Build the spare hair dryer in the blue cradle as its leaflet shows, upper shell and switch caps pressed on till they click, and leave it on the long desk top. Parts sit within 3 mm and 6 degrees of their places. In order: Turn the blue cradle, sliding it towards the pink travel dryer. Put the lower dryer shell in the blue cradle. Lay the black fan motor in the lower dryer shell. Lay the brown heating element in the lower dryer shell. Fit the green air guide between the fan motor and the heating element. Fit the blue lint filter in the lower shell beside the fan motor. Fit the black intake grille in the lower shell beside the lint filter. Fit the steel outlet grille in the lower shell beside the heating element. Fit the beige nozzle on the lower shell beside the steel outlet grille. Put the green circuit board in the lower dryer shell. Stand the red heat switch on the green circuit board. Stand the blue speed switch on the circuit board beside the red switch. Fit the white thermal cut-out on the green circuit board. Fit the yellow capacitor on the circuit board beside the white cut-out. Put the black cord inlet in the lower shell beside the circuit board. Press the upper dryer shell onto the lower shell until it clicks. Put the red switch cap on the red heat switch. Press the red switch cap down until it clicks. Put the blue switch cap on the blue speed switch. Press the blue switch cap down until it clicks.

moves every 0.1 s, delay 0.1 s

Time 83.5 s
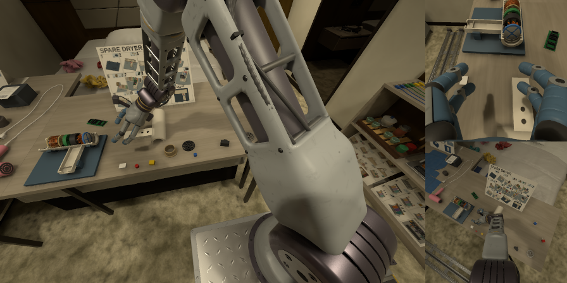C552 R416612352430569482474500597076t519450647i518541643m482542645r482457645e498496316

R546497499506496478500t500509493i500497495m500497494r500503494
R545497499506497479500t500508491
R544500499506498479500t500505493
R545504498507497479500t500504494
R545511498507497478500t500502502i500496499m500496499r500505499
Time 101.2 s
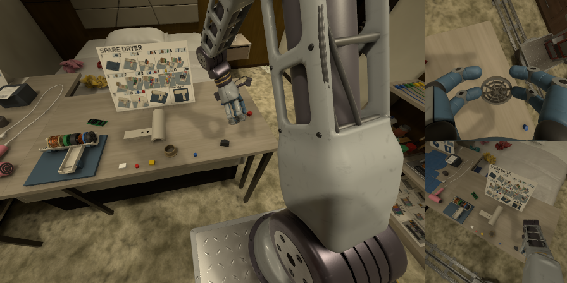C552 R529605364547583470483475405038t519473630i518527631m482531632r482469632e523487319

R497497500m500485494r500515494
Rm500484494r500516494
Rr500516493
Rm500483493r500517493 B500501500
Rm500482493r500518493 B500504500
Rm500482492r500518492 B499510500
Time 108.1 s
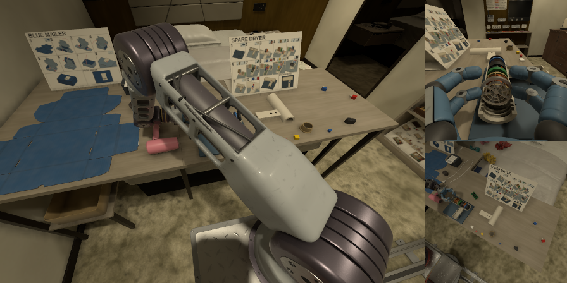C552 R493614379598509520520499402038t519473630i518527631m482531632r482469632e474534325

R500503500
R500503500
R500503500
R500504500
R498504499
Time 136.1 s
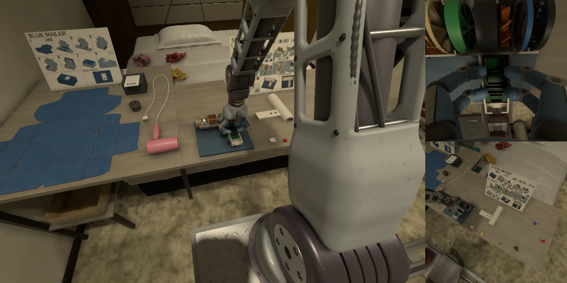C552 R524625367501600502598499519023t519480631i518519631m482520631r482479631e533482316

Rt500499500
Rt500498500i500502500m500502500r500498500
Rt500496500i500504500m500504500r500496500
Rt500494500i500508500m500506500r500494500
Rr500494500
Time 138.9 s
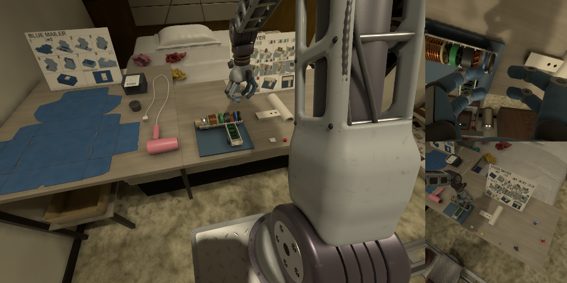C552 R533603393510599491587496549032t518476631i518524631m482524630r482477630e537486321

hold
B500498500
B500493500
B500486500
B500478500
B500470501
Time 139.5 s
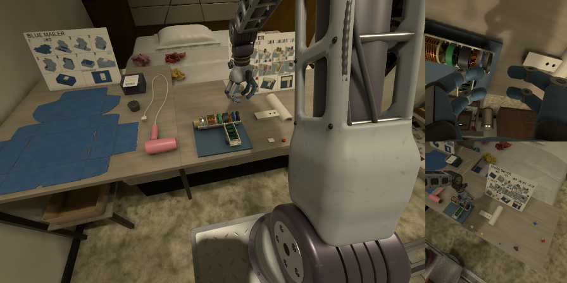C552 R533603393510599492587495549032t518476631i518524631m482524630r482477630e538486321

B501463501
B501457501
B501451500
B501446501
B501440501
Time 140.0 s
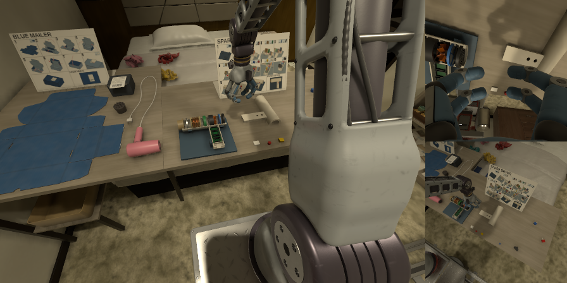C552 R533603393510599492587495549032t518476631i518524631m482524630r482477630e537486321

B501436501
B501432501
B501430501
B501427501
B501426501
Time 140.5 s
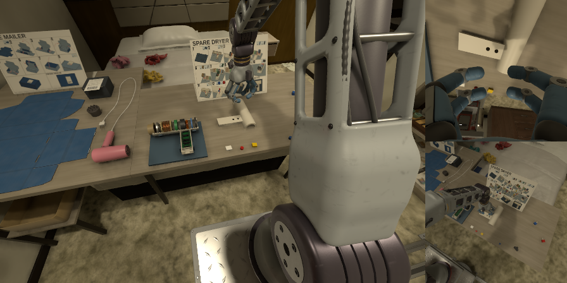C552 R533603393510599492587495549032t518476631i518524631m482524631r482476630e537486321

B502425501
B501425501
B500426502
B501428502
B502431501
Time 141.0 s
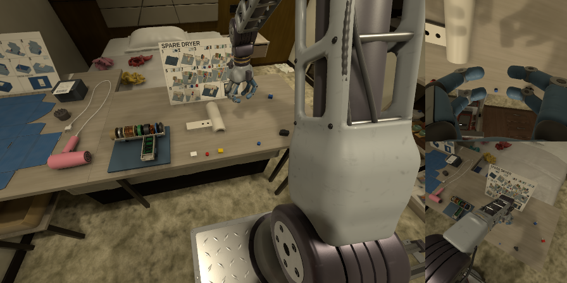C552 R533603393510599492587496549032t518476631i518524631m482524631r482476630e540486322

B501434501
B500438501
B500442501
B500448500
B500454501
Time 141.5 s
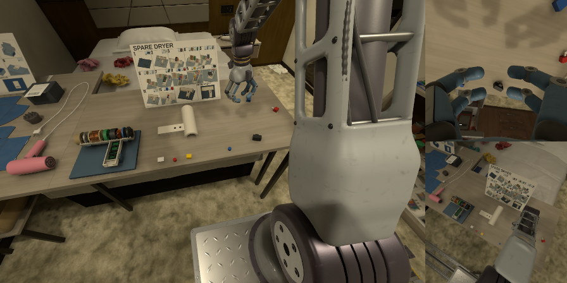C552 R533603393510599491587496549032t518476631i518524631m482524631r482476630e539486321

B501460501
B501466501
B500473500
B500481500
B500489500
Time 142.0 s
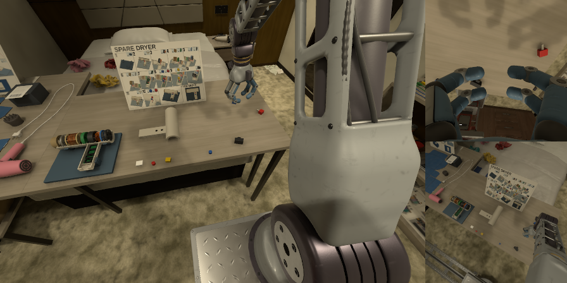C552 R533603393510599491587496549032t518476631i518524631m482524631r482477630e537486321

hold
hold
hold
hold
R505505505499498500500
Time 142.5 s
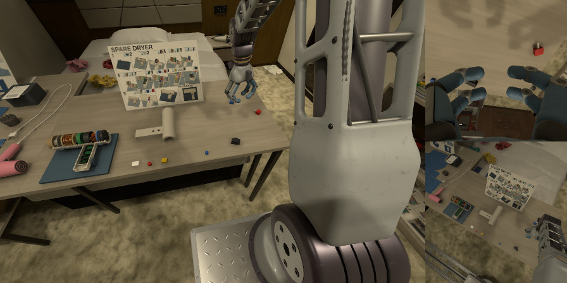C552 R533603393510599491587495549032t518476631i518524631m482524631r482476630e537486321

R512511510498496499500
R520520516497494498500
R526525521496493498500
R532531527494491498500
R536534530494489498500
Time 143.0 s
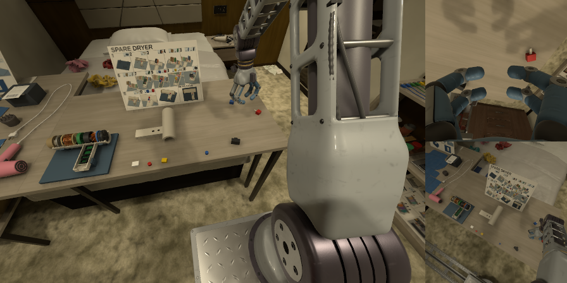C552 R542612400513598487582497557032t518476631i518524631m482524631r482476630e540497333

R534533529494489498500
R530529525495491498500
R522522519497493498500
R516515513498495498500
R508507507
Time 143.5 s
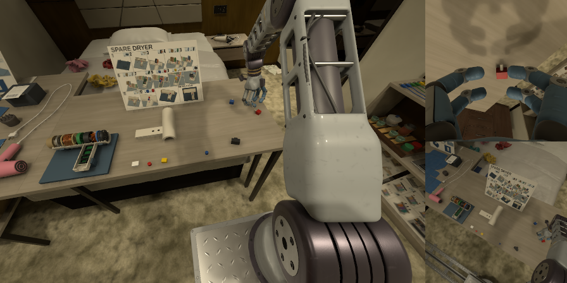C552 R557626412518596481572500569032t518476631i518524631m482524631r482476630e545512345

R503503502
hold
hold
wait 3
R499500500
hold
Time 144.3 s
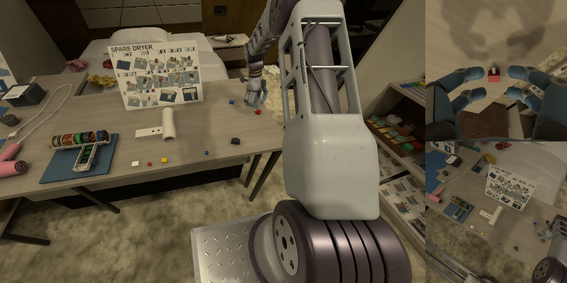C552 R559628413520596480571500571032t518476631i518524631m482524631r482476630e546515347

hold
hold
R500503498
R499506497500499500500
R499509497
R500511498
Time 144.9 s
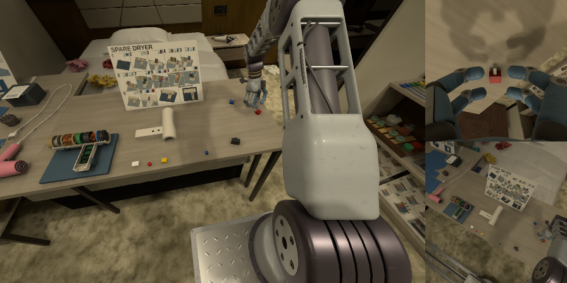C552 R559629413520596480570500571032t518476631i518524631m482524631r482476630e546515347

R500512499
R500511500
R500510500
R500508500t500503500i500498500m500498500r500502500
R500505500t500506500i500495500m500495500r500505500
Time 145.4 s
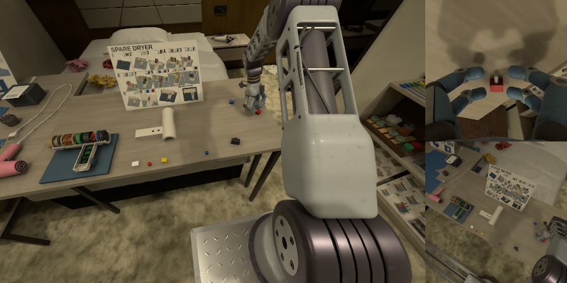C552 R558635412520596481570500571032t518476631i518524631m482524631r482476630e545518348

R500503500i500492500m500492500r500508500
Ri500495500m500495500r500505500
Rt500502500i500495500m500495500r500505500
Rt500502500i500495500m500498500r500501500
Rt500502500i500496500m500501500r500499500
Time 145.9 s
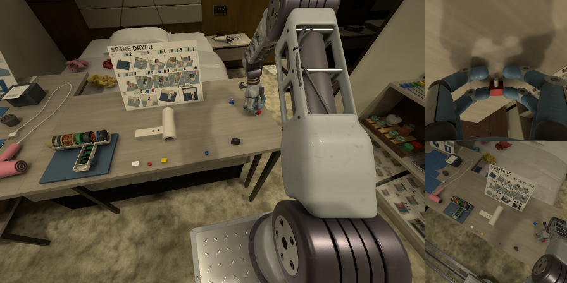C552 R558636412520596481570500571019t518482631i518517631m482517631r482483631e545518349

Rt500503500m500500499r500499500
Rt500500499i500499499m500498499r500502499
Rt500502498i500495497m500493497r500508497
Rr500507497
Rt500502499i500495498m500493497r500507497
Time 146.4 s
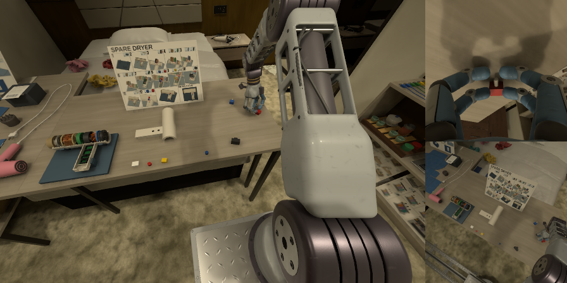C552 R558636412520596481570500571009t518486629i518510628m482517630r482483631e545518349

Rt500502499m500492497r500508497
Ri500497499m500491496r500509496
Rt500502499m500490496r500510496
R500499500i500498499
R500494500t500501500i500501500m500491496r500508496
R499486500500499500500t500498501i500505502m500495498r500505498
R495474498499495500500t500497503i500508504m500497500r500503500
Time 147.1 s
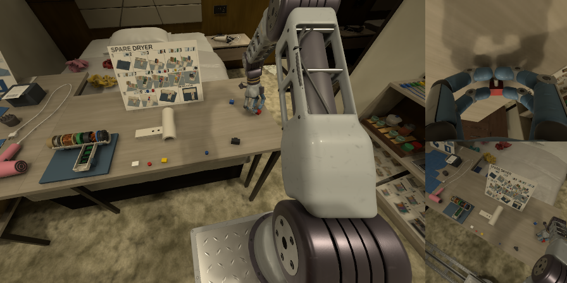C552 R558635412520596481570500571002t518488628i518507627m482517631r482483631e545517348

R488466496499490499500i500507503
R478464492497482499500r500503499
R469469488495475498500
R464480486494471497500m500496498
R463490486494470497500r500504498
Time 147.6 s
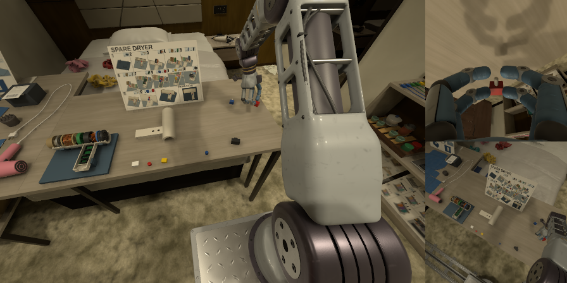C552 R548618409528595483546502589013t518485631i518514630m482517632r482483632e536505340

R463495486493469497500
R463495486493469497500m500495497r500505497
R462496486493469497500
R462497485493470496500m500494497
R462496485492470496500m500494497r500506497
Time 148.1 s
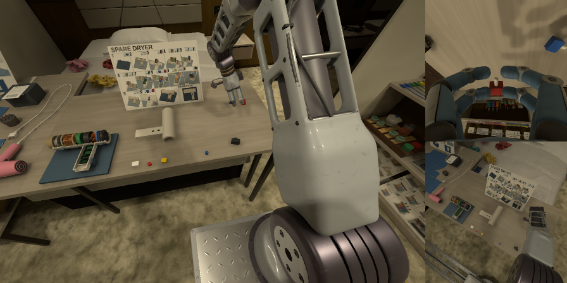C552 R529616401540591492492513599013t518485631i518514630m482517632r482483631e522500333

R463496485492470495500
R463496486492470495500m500493496
R462496485492470495500r500507496
R463496485491470494500
R463496485491470493500m500492496r500508496
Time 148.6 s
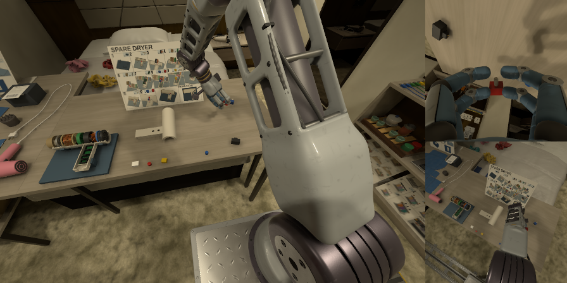C552 R510613394550587504444529577013t518485631i518514630m482517631r482483631e509498325

R463496486491470493500
R463496485491471493500r500509496
R463496485491471492500m500491495
R462496485492471491500r500509495
R462496485492471491500m500490495r500510495
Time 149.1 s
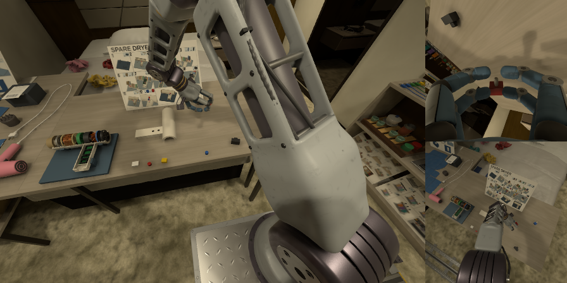C552 R492611387555582518420546537013t518485631i518514630m482517631r482483631e499497318

R463497485491471490500
R463496485491472490500
R463496485492472489500r500511494
R463496485492472488500m500489494
R463497485492472488500r500512494
